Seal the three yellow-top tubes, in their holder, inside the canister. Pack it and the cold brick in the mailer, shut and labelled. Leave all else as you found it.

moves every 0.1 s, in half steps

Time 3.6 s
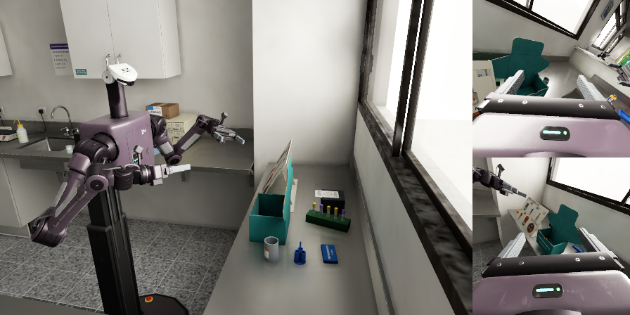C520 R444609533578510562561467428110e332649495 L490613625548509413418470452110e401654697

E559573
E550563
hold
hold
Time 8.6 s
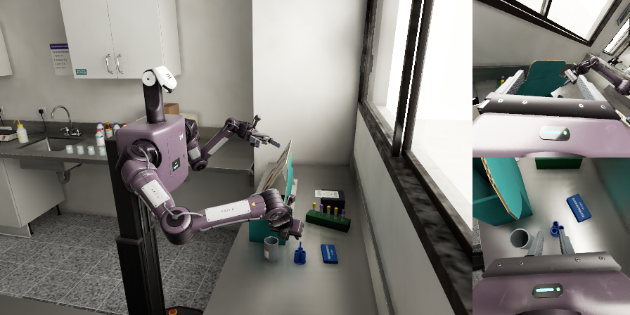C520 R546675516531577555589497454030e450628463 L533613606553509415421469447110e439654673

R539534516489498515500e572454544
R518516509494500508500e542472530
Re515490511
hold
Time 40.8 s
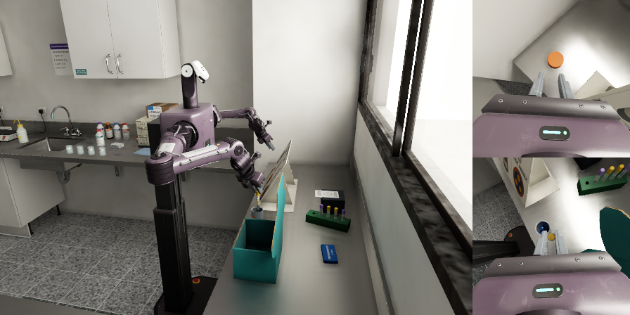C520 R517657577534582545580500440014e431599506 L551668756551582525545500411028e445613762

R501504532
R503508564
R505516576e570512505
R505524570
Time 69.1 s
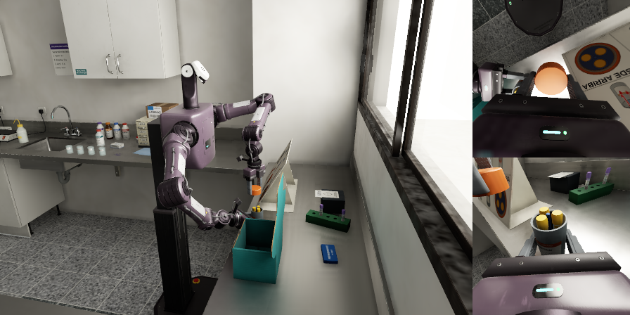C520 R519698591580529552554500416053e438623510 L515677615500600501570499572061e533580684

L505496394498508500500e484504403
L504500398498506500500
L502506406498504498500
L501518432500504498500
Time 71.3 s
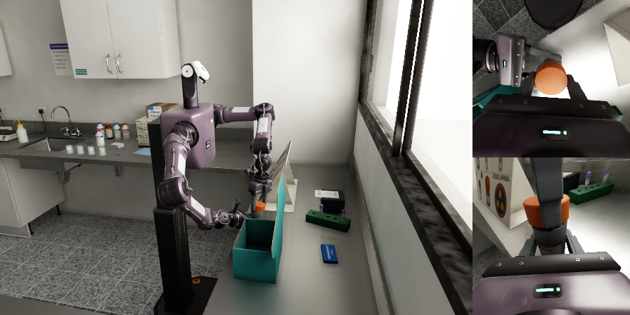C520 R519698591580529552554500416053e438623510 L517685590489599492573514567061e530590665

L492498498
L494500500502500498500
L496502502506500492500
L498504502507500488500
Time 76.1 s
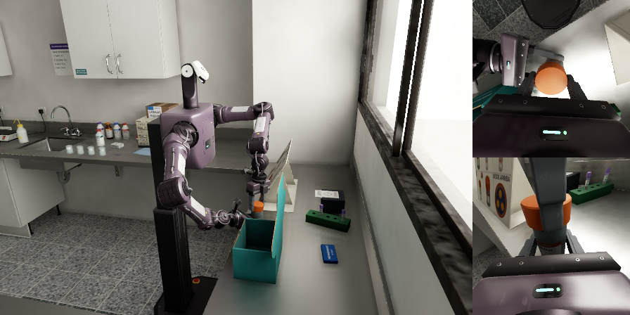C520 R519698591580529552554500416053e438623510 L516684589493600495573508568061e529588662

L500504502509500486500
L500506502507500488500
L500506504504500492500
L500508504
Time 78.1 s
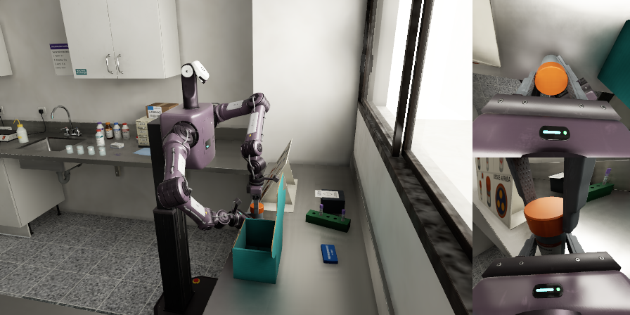C520 R519697591580529552554500416053e438623510 L516686589500600500484500401061e522575653

L498496504500604502500e500502498
L498494504500604500500e502504500
L498496504500604500500e500504498
L498496504502604500500e498502496
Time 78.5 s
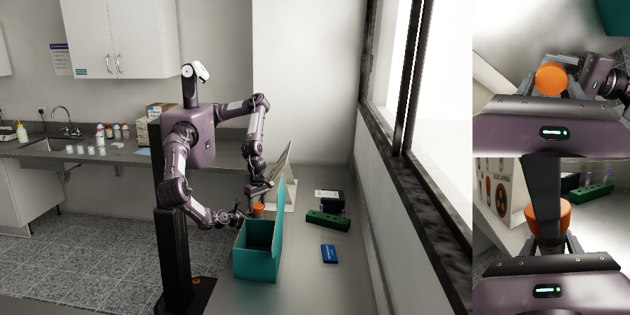C520 R519698591580529552554500416053e438623510 L516686589500600500413500450061e522576653

L498494504502604500500e498500496
L498494504500602500500e498498496
L498496504500604500500e496498494
L498496504502604500500e500504498
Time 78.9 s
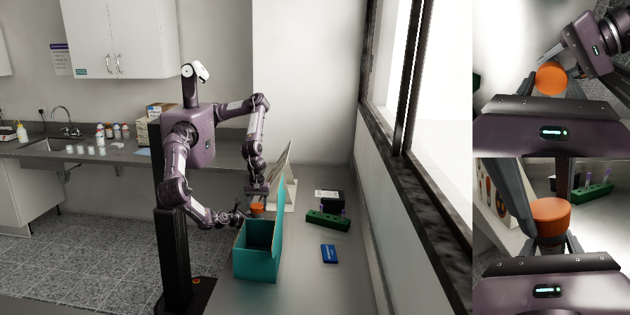C520 R519698591580529552555500416053e438623511 L516686589500600500403500526061e521575652

L498494504502604500500e502506500
L498494504500604500500e498498498
L498496504500604500500e496496496
L498494504500604500500e500500500
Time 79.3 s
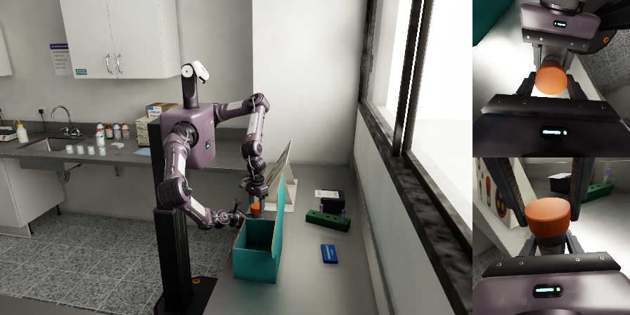C520 R519697591580529552555500416053e438623510 L516686589500600500450500587061e521576652

L498494504502604500500e496496496
L500494504500604500500
L500494504500604500500
L498494502500596500513
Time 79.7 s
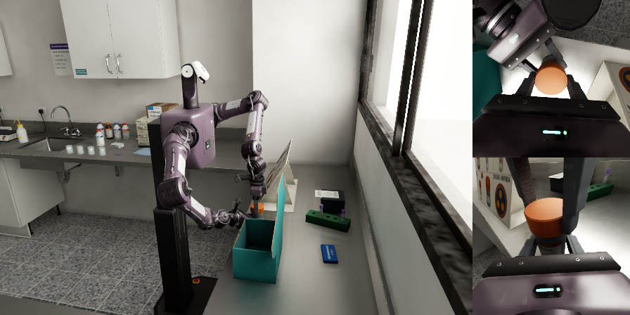C520 R519697591580529552554500416053e438623510 L516686589500600500525500597061e519572651

L498494502500560498500
L498494502500522498500
hold
hold
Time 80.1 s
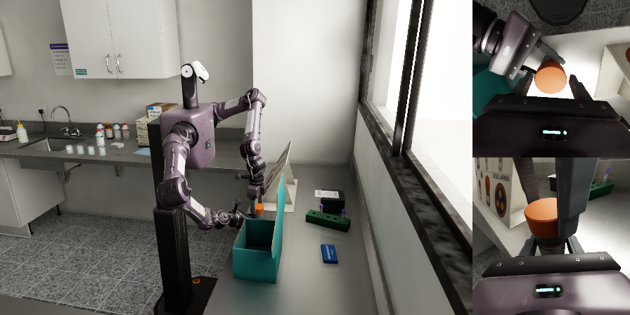C520 R519698591580529552554500416053e438623510 L516686589501600500542499591074e517569650

hold
L500498504500456500500
L498498504500412500500
L498500502500396500500
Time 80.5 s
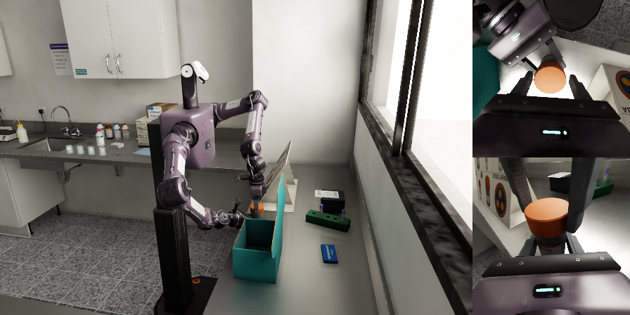C520 R519698591580529552554500416053e438623510 L516685589501600501501499600074e519572651

L500500502500396500500
L498498504498396500500
L498498502498396500500
L498500502500396500500
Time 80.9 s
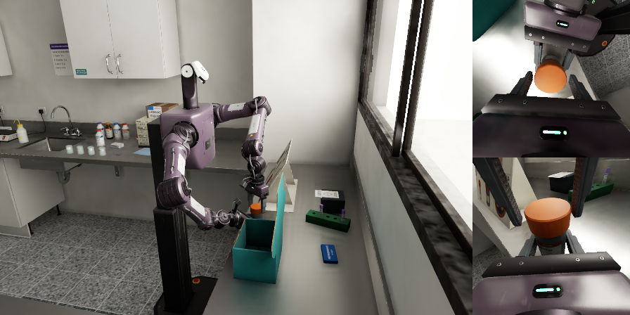C520 R519698591580529552554500416053e438623510 L516686589500600501430500571074e524580654

L500500504500396500500
L498498504500396500500
L498498502500396498500
L498500502500394498500
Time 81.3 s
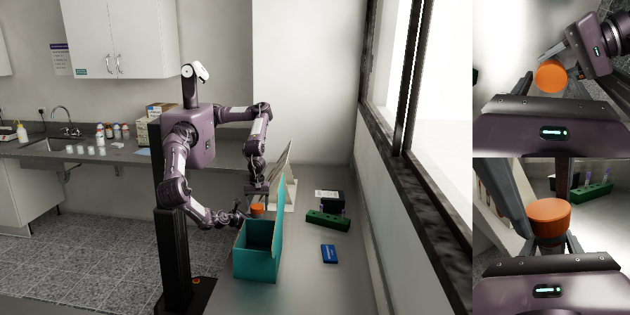C520 R519698591580529552554500416053e438623510 L516686589500600501400500500074e526587657

L498500502500396500500e502514500
L498498502500396500500e498494496
L498498502500396500500e500498500
L498498502500396500500e500502500
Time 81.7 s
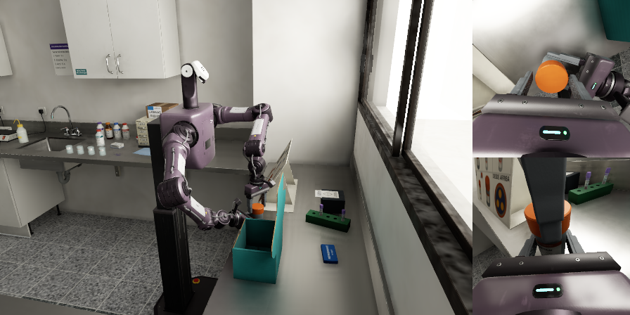C520 R519698591580529552554500416053e438623510 L516686589499600500430500429074e527589657

L498498502500396500500e500502500
L498498502500396498500e498498496
L498500502500394498500e500506498
L498500502500394500500e500504498
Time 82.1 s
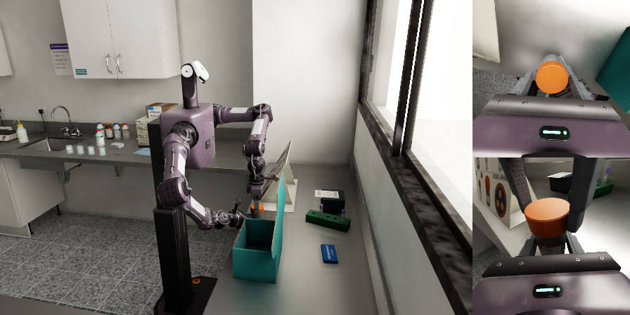C520 R519698591580529552554500416053e438623510 L516686589500600500501500400074e527589657

L500498504500402500500e502506502
L500498504500440500500
L498500504500480500500
L498498502
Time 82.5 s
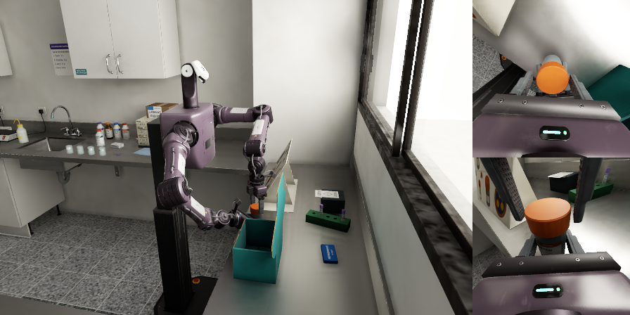C520 R519698591580529552554500416053e438623511 L516686590500600500538500407074e527590658

L498498502500500500460
L498498502498500500460
L498500502498500500460
L498500502500500500460
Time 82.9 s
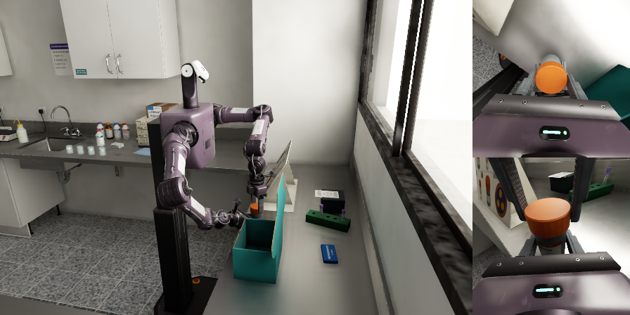C520 R519698591580529552555500416053e439623511 L516685589500600499538499407062e528590658

L498500504502500500490
L498500504500500500490
L498500504500500500490
hold
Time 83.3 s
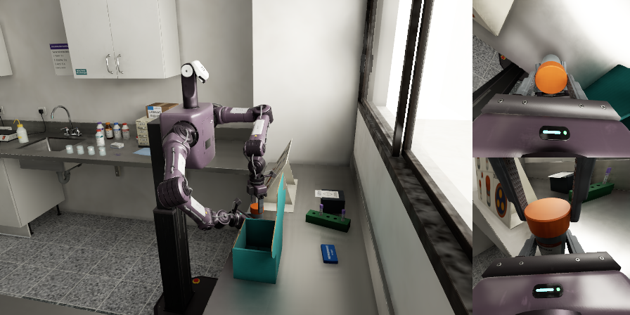C520 R519698591580529552555500416053e439623511 L516685589500600499538499407061e528590658

hold
hold
hold
L498502504
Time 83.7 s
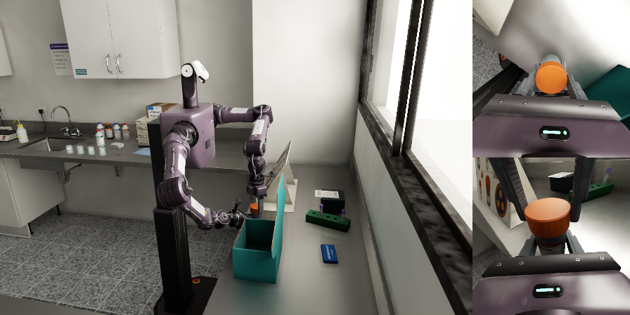C520 R519698591580529552555500416053e439623511 L516685589500600499538499407061e527590658

L498504504500508500500
L498504504500544500500
L498504504502584500500e489476484
L498504504502602500500
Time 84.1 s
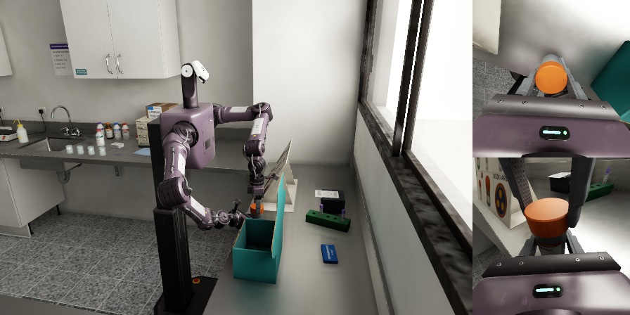C520 R519698591580529552554500416053e438623511 L516686589500600500507500400061e527588657

L498504504500606500500
L498504504500608500500
L498504504502606500500e481464481
L498504504500606500500
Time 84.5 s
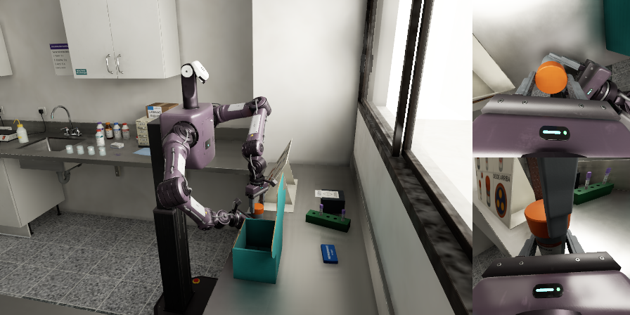C520 R519698591580529552554500416053e438623510 L516686589499600500427499432061e524580654

L498504504500606500500
L498504506500608498500e487484487
L498504506500608498500e496496494
L498502506500606500500e498504494
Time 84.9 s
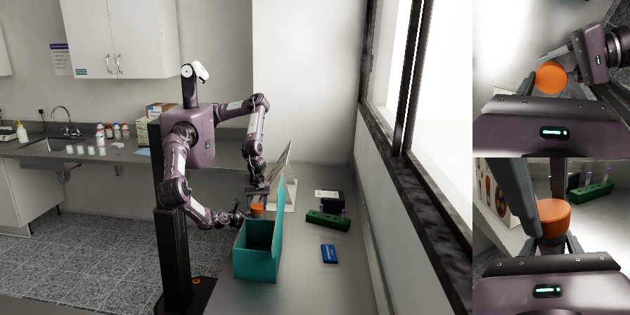C520 R519698591580529552554500416053e438623510 L516686589500600500400500505061e522576653

L498502506502606500500e500506496
L498502506500606500500e502508498
L498502506500606500500e496500492
L498502504500606498500e496498494
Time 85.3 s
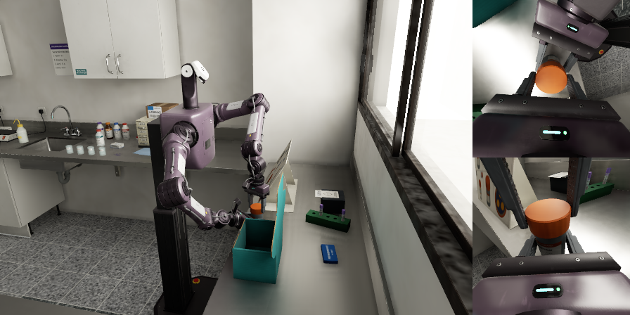C520 R519698591580529552554500416053e438623510 L516686589500600501433500574061e521576652

L498502504500606500500e500506496
L500502504500606500500
L500502504500606500500
L498502504500606498500e481478485
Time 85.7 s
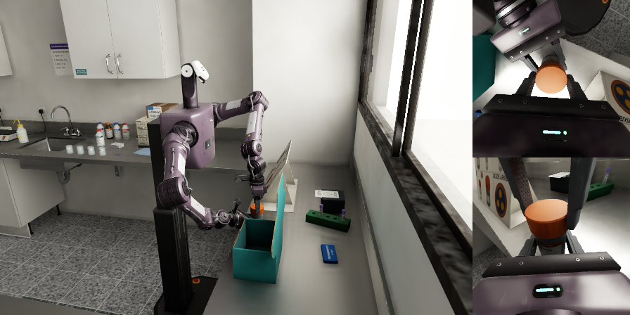C520 R519698591580529552554500416053e438623511 L516686589500600500506500600061e520573651

L498502504500598498500
L500502504500562500500
L500500504500524500500
hold
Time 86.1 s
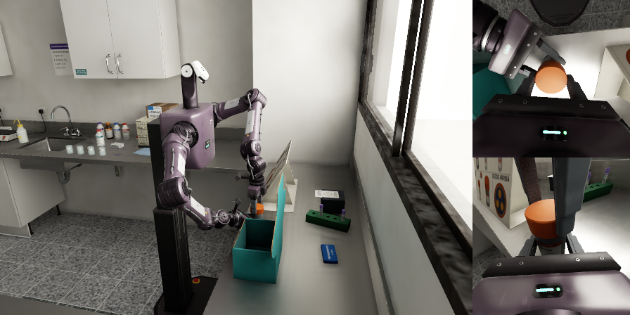C520 R519698591581529551554500416053e438623511 L516686589501600500541500591061e517570650

hold
L498500504500502500513
hold
hold
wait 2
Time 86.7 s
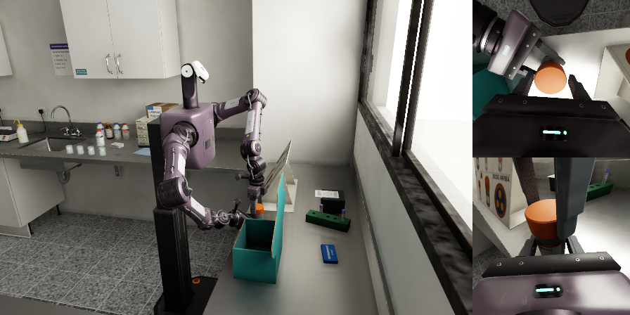C520 R519698591580529552554500416053e438623511 L516686590501600500541499591074e517570650

hold
hold
hold
L498500502500456500500
L498500502500412498500
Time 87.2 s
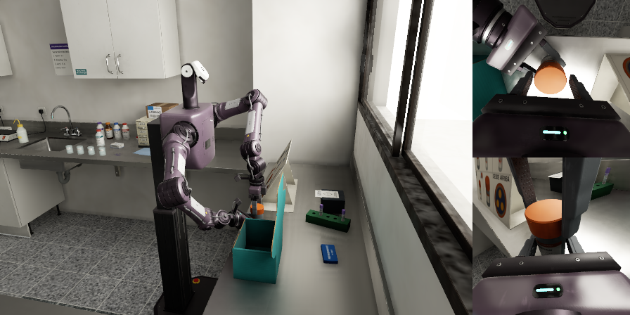C520 R519698591580529552554500416053e438623510 L516686589501600501520499598074e518571650

L500498502500396500500
L500498502500396500500
L498500504500394500500
L498500504500394498500
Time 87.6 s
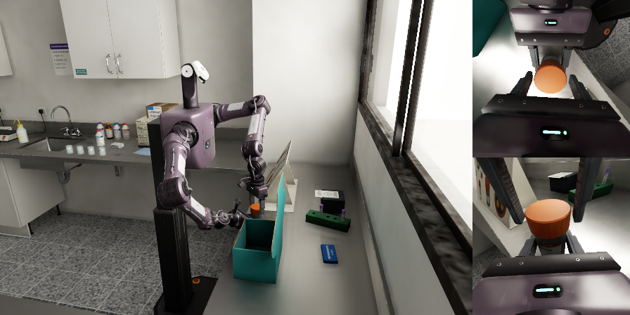C520 R519698591580529552554500416053e438623510 L516686589500600501453499588074e523578653

L498498504500396498500
L498498502498402500500
L498498502498438500500
hold
